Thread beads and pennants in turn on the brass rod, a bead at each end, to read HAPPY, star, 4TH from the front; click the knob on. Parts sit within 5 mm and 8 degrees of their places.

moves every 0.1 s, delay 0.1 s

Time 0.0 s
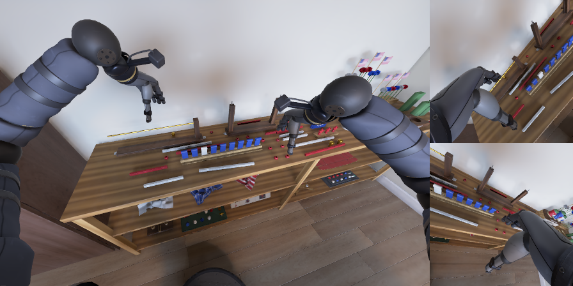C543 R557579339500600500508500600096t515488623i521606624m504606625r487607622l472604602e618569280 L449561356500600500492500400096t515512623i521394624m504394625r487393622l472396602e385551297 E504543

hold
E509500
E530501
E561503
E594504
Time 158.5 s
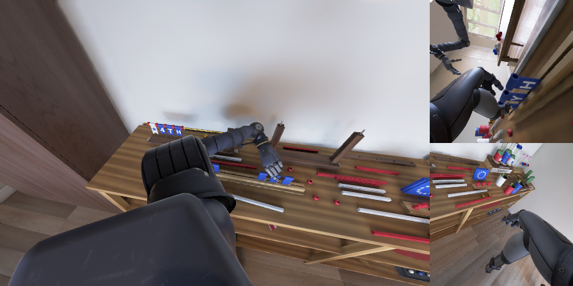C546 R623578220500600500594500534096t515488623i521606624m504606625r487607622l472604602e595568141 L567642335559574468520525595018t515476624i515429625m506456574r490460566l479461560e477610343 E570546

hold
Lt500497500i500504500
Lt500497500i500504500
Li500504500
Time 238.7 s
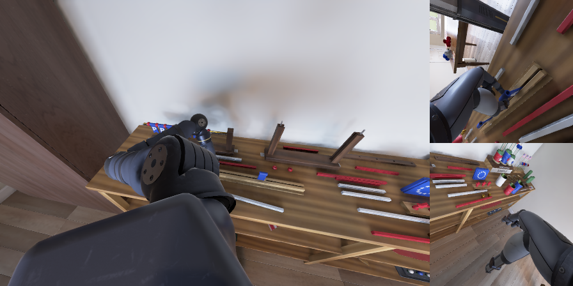C546 R623578220500600500594500534096t515488623i521606624m504606625r487607622l472604602e595568141 L499642349551585513520474594005t516468624i516440625m507456570r490460561l479461555e423598317 E570546

L500496500
L500493500m500500497l500499498
L499490500499500501500
L498487500499499501500m500499498r500499499
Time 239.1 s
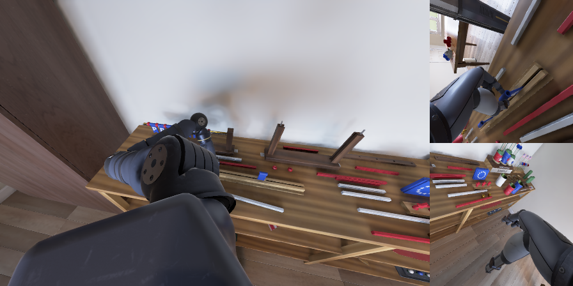C546 R623578220500600500594500534096t515488623i521606624m504606625r487607622l472604602e595568141 L499640349551585513520474594005t515468624i516441625m507456567r490459559l478459553e423597318 E570546

L496485502500496500500
L491483504500492500500
L485482505500488501500
L480483508500484502500
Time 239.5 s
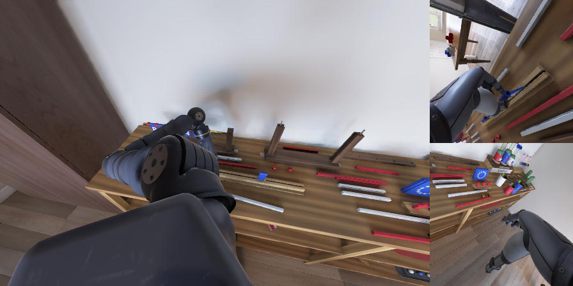C546 R623578220500600500594500534096t515488623i521606624m504606625r487607622l472604602e594568141 L496632351549586517512475596005t515468624i516441625m507455565r490458558l478459553e421596315 E570546

L474486511500479502500
L469489513500474502500
L466491514500472502500
L464493516501471502500
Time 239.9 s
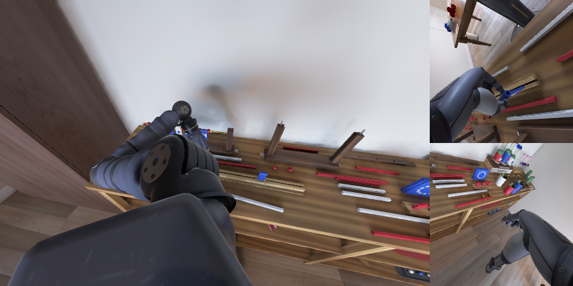C546 R623578220500600500594500534096t515488623i521606624m504606625r487607622l472604602e594568141 L483627356538587532479475595005t515468624i516441625m507455565r490458558l478459553e416596305 E570546

L464494517501470502500
L464494517501470502500
L463495518501470502500
L462495518501470501500e504511485
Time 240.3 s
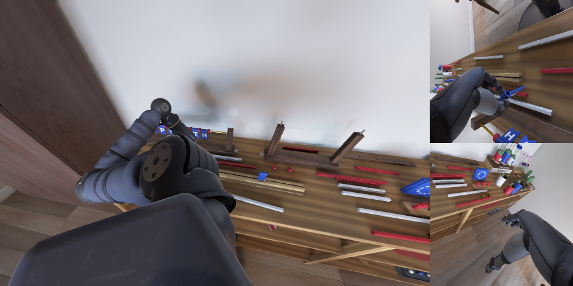C546 R623578220500600500594500534096t515488623i521606624m504606625r487607622l472604602e595568141 L466624365517587545440473575005t515468624i516441625m507455565r490458558l478459553e414596296 E570546

L461495518502470501500t502493498e507514488
L461496518502470501500
L459496518501470501500
L458495518501470501500
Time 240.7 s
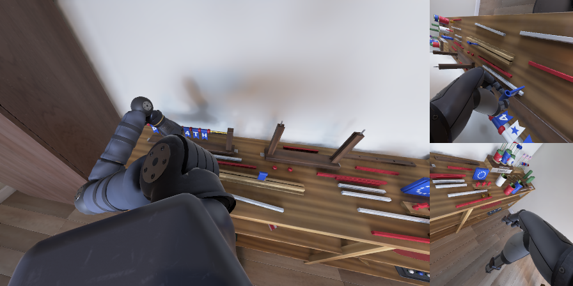C546 R623578220500600500594500534096t515488623i521606624m504606625r487607622l472604602e594568141 L448622373494587549413471540005t516468624i516441625m507455565r490458558l478459553e415599291 E570546

L457495518501470501500e504506500
L457496517501470500500e508511505
L458497517500470500500e505506507
L458497519500470501500
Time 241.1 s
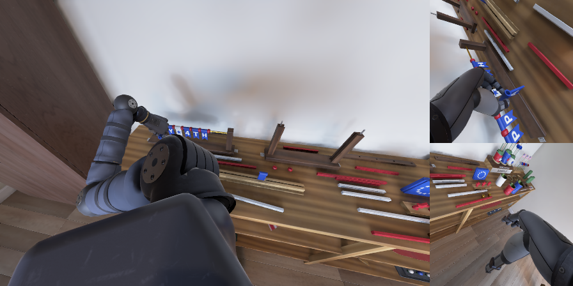C546 R623578220500600500594500534096t515488623i521606624m504606625r487607622l472604602e595568141 L430620380475587543404471502005t516468624i516440625m507455565r490458558l478459553e417601292 E570546

L459497521501470501500
L461498522501470501500t500494498
L464499525501470501500
L466500528502470501500
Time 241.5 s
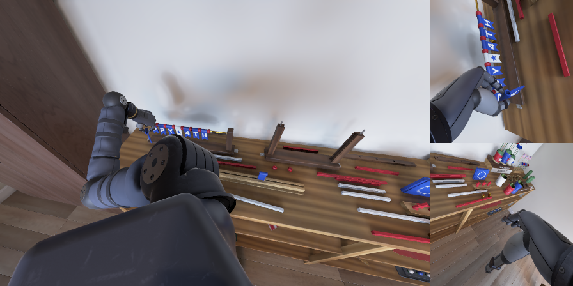C546 R624578220500600500594500534096t515488623i521606624m504606625r487607622l472604602e595568141 L409619389456587524416471453005t516468624i516441625m507455565r490458558l478459553e417599299 E570546

L470501531502471502500
L473503532502471502500
L477507533502471501500
L481509532502473501500
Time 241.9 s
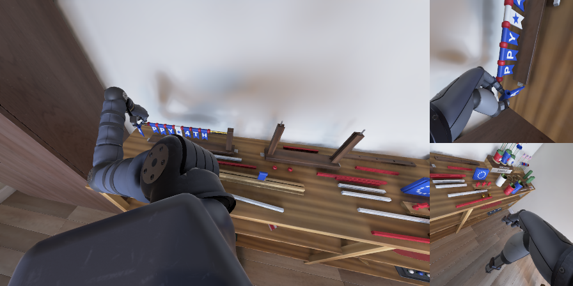C546 R623578220500600500594500534096t515488623i521606624m504606625r487607622l472604602e595568141 L396620400449586507442471424005t516468624i516441625m507455565r490458558l478459553e418596308 E570546

L485510528502477501500
L489510524502482501500
L494510519502486501500
L498508513502490501500
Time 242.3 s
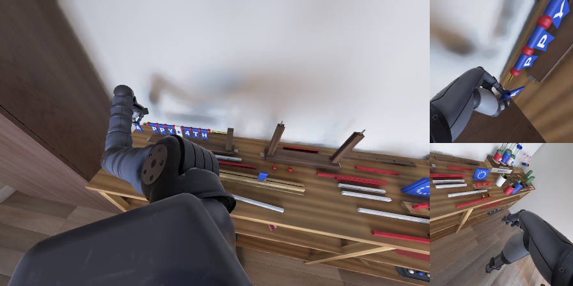C546 R623578220500600500594500534096t515488623i521606624m504606625r487607622l472604602e595568140 L389625413450586489475474407005t516468624i516441625m507455565r490458558l478459553e423593323 E570546

L500505507501495501500
hold
hold
hold
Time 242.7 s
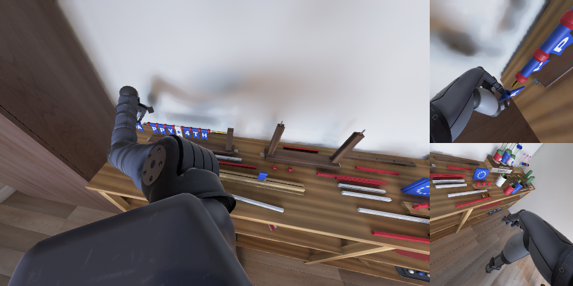C546 R623578220500600500594500534096t515488623i521606624m504606625r487607622l472604602e594568141 L388627415450586486482475405005t516468624i516441625m507455565r490458558l478459553e424593324 E570546

L505500500
L510500499
L512500498
L511500498
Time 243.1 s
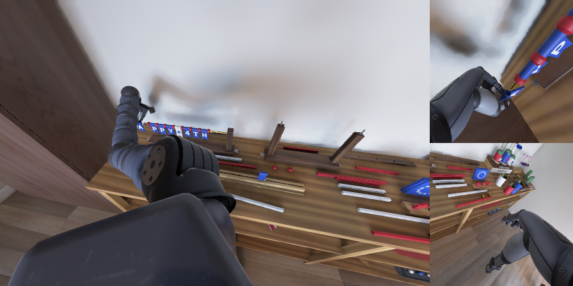C546 R623578220500600500594500534096t515488623i521606624m504606625r487607622l472604602e595568141 L391627415450586487482475405005t516468624i516441625m507455565r490458558l478459553e424594323 E570546

L510500498
L511500498
L515500498
L520500497
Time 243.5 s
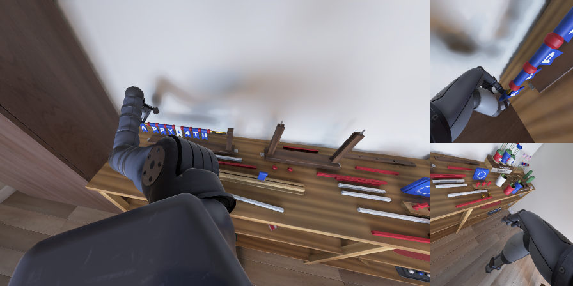C546 R623578220500600500594500534096t515488623i521606624m504606625r487607622l472604602e595568141 L396627414450585487482475405005t516468624i516441625m507455565r490458558l478459553e425596322 E570546

L523500495
L524500495
L520499496
L514500497
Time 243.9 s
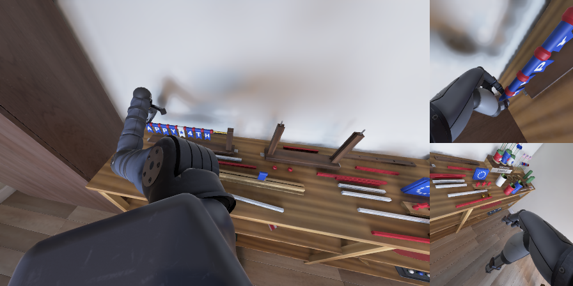C546 R623578220500600500594500534096t515488623i521606624m504606625r487607622l472604602e595568141 L405627413450585487482475405005t516468624i516441625m507455565r490458558l478459553e426599321 E570546

L507500499499500500500
L502500500
hold
hold
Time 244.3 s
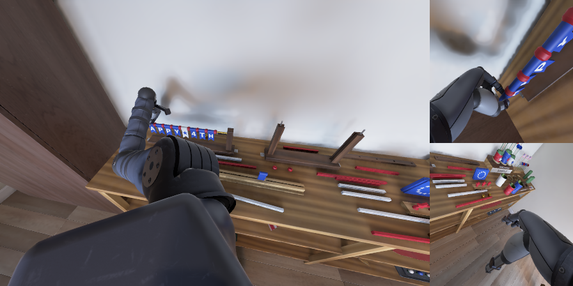C546 R623578220500600500594500534096t515488623i521606624m504606625r487607622l472604602e595568141 L409627412450585486482474405005t516468624i516441625m507455565r490458558l478459553e426600320 E570546

Lt500496499i501505499
L500499500t500499500i500502500
L500498500t500501500i500499500
L501497500t500502500i500498500
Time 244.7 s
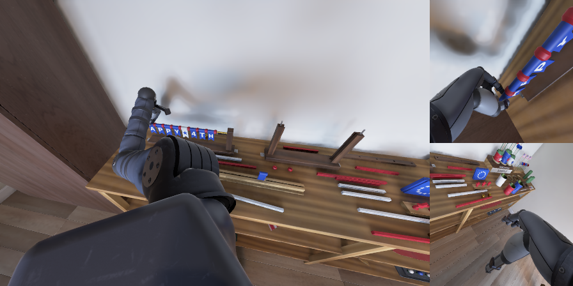C546 R623578220500600500594500534096t515488623i521606624m504606625r487607622l472604602e595568141 L409627412450585486482474405006t516469624i516440626m507455565r490458558l478459553e426600321 E570546

L507494499501500499500t500503500i500497500
L515489498501500497500t500505500i499495500
L524487496501499495500t500508500i499490500m500501503r500501503l500501502
L532486495502498494500m500501504r500501505l501502503
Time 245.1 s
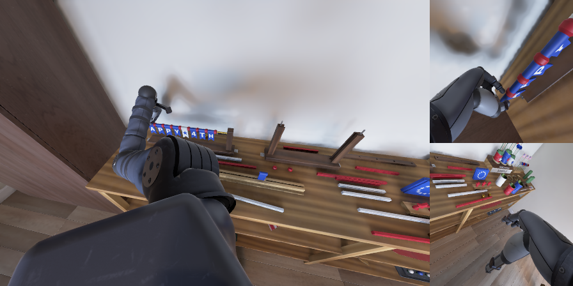C546 R624578220500600500594500534096t515488623i521606624m504606625r487607622l472604602e595568141 L414623411452587487482476405012t515472624i516436626m507455565r490458558l478459553e427600321 E570546

L541485492502498492500t500505500r500500504l501501505
L548485489502498490500i500497500m499500506r500500503
L554487487503498489500r500500502l500500503
L558489485503497488500m500501503r500500502
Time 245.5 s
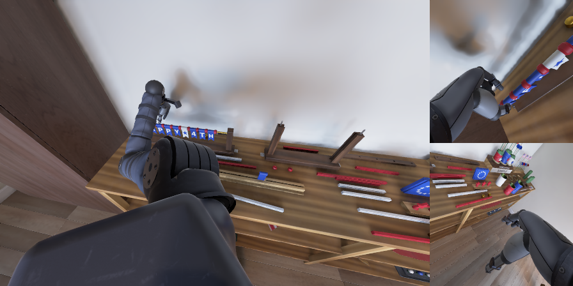C546 R623578220500600500594500534096t515488623i521606624m504606625r487607622l472604602e595568141 L433617407464593489482482403021t515478624i515428626m506456571r490459563l479461557e432605321 E570546

L560491483503497488500m500500502r500500502l500500502
L560493483503498489500
L560494482503499489500r500501501
L560495481503499488500
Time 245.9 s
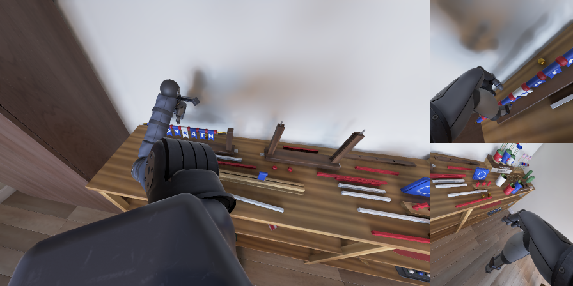C546 R623578220500600500594500534096t515488623i521606624m504606625r487607622l472604602e595568141 L460613400481598494483490402022t515479624i515427626m506457574r490459566l479461560e440612322 E570546

L560497479502498488500
L559498478502498488500
L558499478502499489500
L558501476500499489500
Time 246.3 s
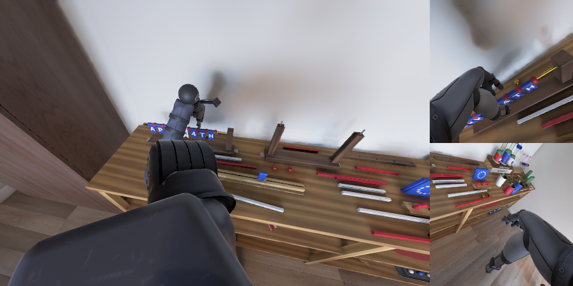C546 R623578220500600500594500534096t515488623i521606624m504606625r487607622l472604602e595568141 L484612392496600497484497401022t515479624i515427626m506457574r490460566l479461560e448618321 E570546

L558503475500499488500
L557506475500499488500
L556509475499498489500
L556511475499497489500
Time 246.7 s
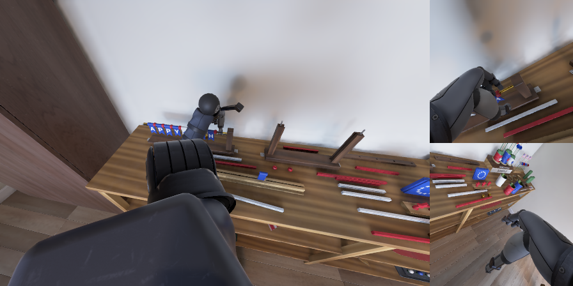C546 R623578220500600500594500534096t515488623i521606624m504606625r487607622l472604602e595568141 L514614379516599498486500401022t515479624i515427626m506457574r490460566l479461560e463626318 E570546

L556513476499497489500
L556515477498497490500
L556517478499497490500
L557519480499496490500
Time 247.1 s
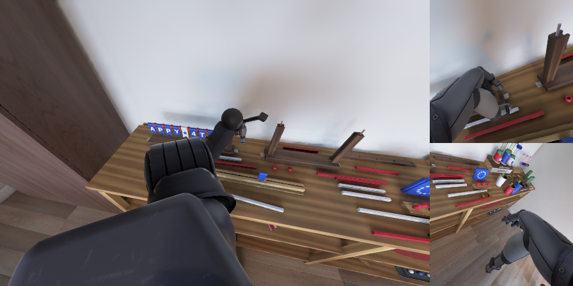C546 R623578220500600500594500534096t515488623i521606624m504606625r487607622l472604602e595568141 L539620368531595497491500400022t515479624i515427626m506457574r490460566l479461560e476631310 E570546

L557521482499496491500
L556522483500495492500e521504487
L556524484500495493500e513500499
L554527486500495493500e513499502
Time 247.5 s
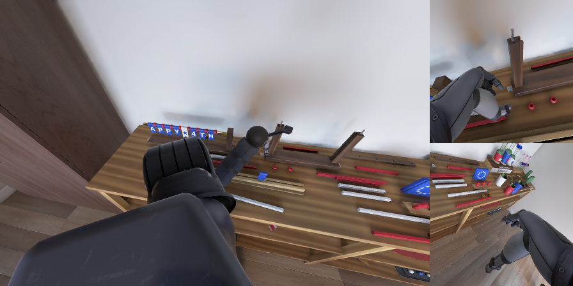C546 R623578220500600500594500534096t515488623i521606624m504606625r487607622l472604602e594568141 L562628361542591499497500400022t515479624i515427626m506457574r490460566l479461560e485633305 E570546

L551529488500495493500e513498505
L546529489500495494500e515498503
L538526491500496495500e514497505
L530524493500497496500e512498504
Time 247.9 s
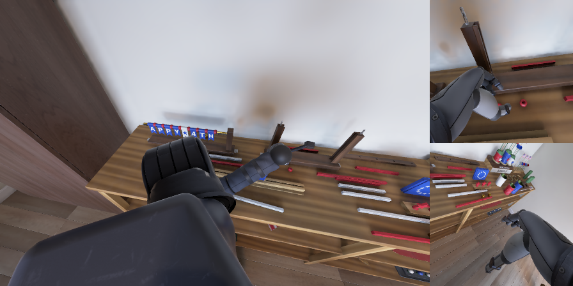C546 R623578220500600500594500534096t515488623i521606624m504606625r487607622l472604602e594568141 L588642355551586503505500400022t515479624i515427626m506457574r490460566l479461560e494632306 E570546

L521520496e511499499
L515516497500499499500e509500495
L508509499501499499500
hold
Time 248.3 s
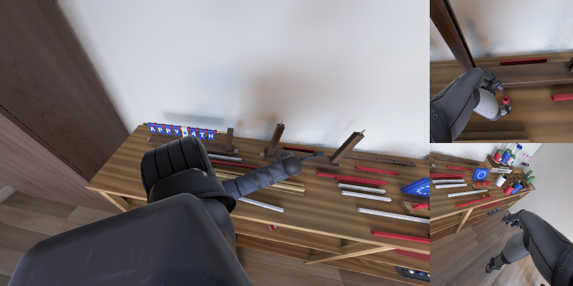C546 R623578220500600500594500534096t515488623i521606624m504606625r487607622l472604602e594568141 L597650353554584504508500400022t515479624i515427626m506457574r490460566l479461560e498632305 E570546

hold
hold
hold
hold
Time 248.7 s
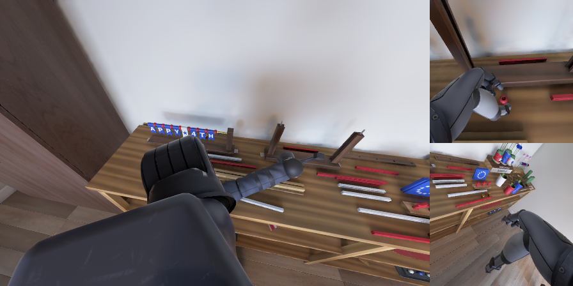C546 R623578220500600500594500534096t515488623i521606624m504606625r487607622l472604602e595568141 L597650353554584505508501400022t515479624i515427626m506457574r490460566l479461560e498632305 E570546

L499499500
hold
L499500500
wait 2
L500506502499500500500
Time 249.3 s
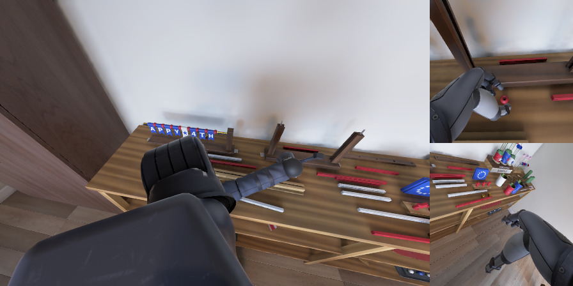C546 R623578220500600500594500534096t515488623i521606624m504606625r487607622l472604602e595568141 L597650353554584505508501400022t515479624i515427626m506457574r490460566l479461560e497632305 E570546

L500513504
L500516504
L500516504
L500513502
